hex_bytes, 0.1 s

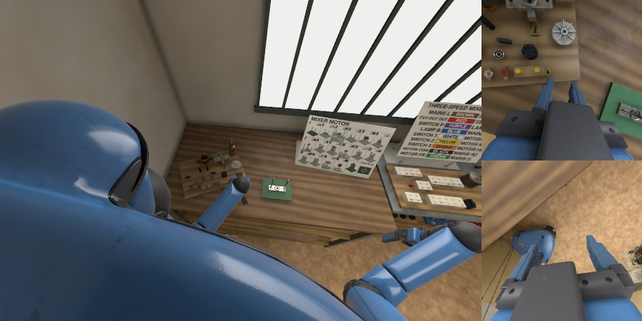R 592 720 76, 0 100 0, 87 0 -50, 94. L -8 855 408, -3 86 50, 100 -1 8, 33. Base. Head 30 58. Camera 922, 0 85 53, 100 0 0

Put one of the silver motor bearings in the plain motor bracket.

8008008008008008000008556E58278237EB7B1A64800800800800800
